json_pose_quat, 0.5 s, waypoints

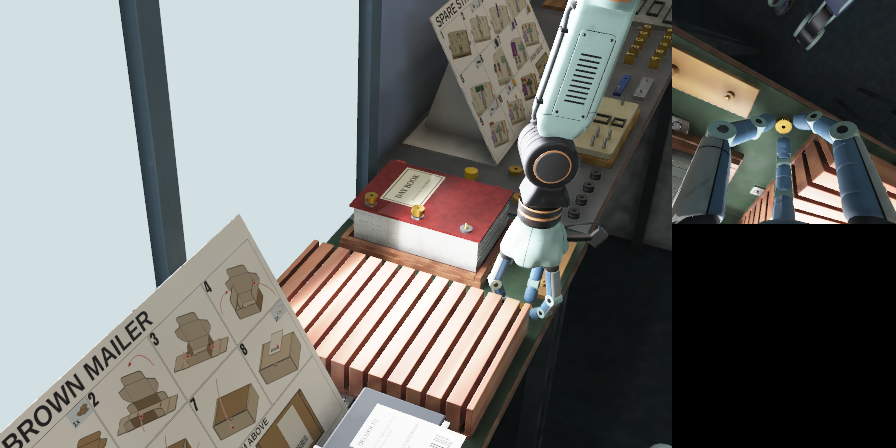R 262 134 21, 0 1 -100, -25 97 1, 26, tips 0 -21 146, 18 10 146, -19 10 147. Base. Camera -257 1131 894, 55 -62 -56, -74 -67 0
{"arm": {"position": [0.262, 0.134, 0.021], "rotation": [0.002, 0.126, -0.992, -0.005], "gripper": 0.026, "thumb": [0.000, -0.021, 0.146], "index": [0.018, 0.010, 0.146], "middle": [-0.019, 0.010, 0.147]}, "base": [0.000, 0.000, 0.000]}

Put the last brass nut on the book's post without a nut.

{"arm": {"position": [0.262, 0.134, 0.014], "rotation": [0.001, 0.122, -0.993, -0.005], "gripper": 0.002, "thumb": [0.000, -0.014, 0.146], "index": [0.011, 0.007, 0.146], "middle": [-0.011, 0.006, 0.147]}}
